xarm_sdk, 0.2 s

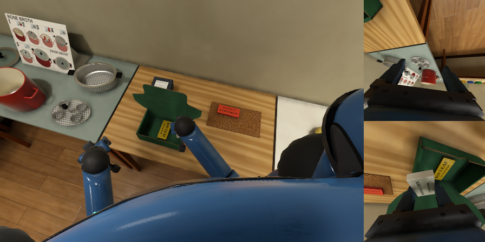R 438 -106 139, 42 -4 -90, 9 100 0, 49. L 409 266 208, 55 32 -77, -50 87 0, 94. Base. Camera 91 -18 895, 44 -12 -89, -27 -96 0
right.set_servo_cartesian([438.1, -106.4, 138.5, 179.8, 25.2, 174.8])
right.set_gripper_position(445)
left.set_servo_cartesian([408.8, 265.6, 208.1, 179.9, 39.9, -150.0])
left.set_gripper_position(850)
base.move(0.0, 0.0, 0.0)

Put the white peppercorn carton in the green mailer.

right.set_servo_cartesian([462.3, -61.8, 136.9, 180.7, 29.2, 160.7])
right.set_gripper_position(426)
left.set_servo_cartesian([408.9, 266.1, 207.9, 180.0, 39.8, -150.0])
base.move(0.0, 0.2, 0.0)
